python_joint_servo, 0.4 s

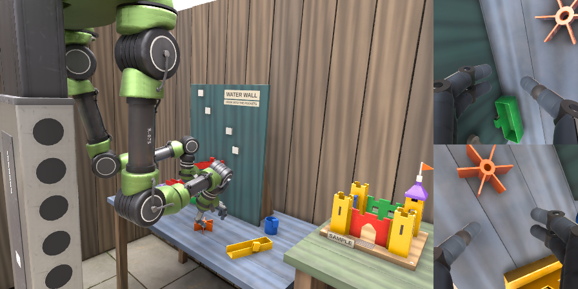R joints -6 -10 108 25 -105 24, 443 -119 86, 47 19 -86, 84 -38 38, 61, tips 0 -40 146, 12 38 147, -12 38 147. L joints -23 6 100 0 -111 0, 531 33 139, 53 -22 -82, -76 31 -58, 35, tips 0 27 145, 12 -26 147, -12 -26 147. Torso joints 530. Base. Camera -308 -829 588, 72 67 -18, 69 -72 4
right.servo_j([-0.100, -0.172, 1.879, 0.437, -1.833, 0.412])
right.gripper.move(0.061)
right.move_thumb(0.000, -0.040, 0.146)
right.move_index(0.012, 0.038, 0.147)
right.move_middle(-0.012, 0.038, 0.147)
left.servo_j([-0.395, 0.107, 1.748, 0.003, -1.939, 0.008])
left.gripper.move(0.035)
left.move_thumb(0.000, 0.027, 0.145)
left.move_index(0.012, -0.026, 0.147)
left.move_middle(-0.012, -0.026, 0.147)
torso.move(0.530)
base.move(0.000, 0.000, 0.000)

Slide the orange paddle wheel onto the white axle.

right.servo_j([-0.108, -0.081, 1.700, 0.813, -1.678, 0.740])
right.move_thumb(0.000, -0.039, 0.146)
right.move_index(0.012, 0.039, 0.147)
left.servo_j([-0.134, 0.058, 1.763, 0.176, -1.912, 0.365])
left.gripper.move(0.036)
left.move_middle(-0.012, -0.026, 0.146)
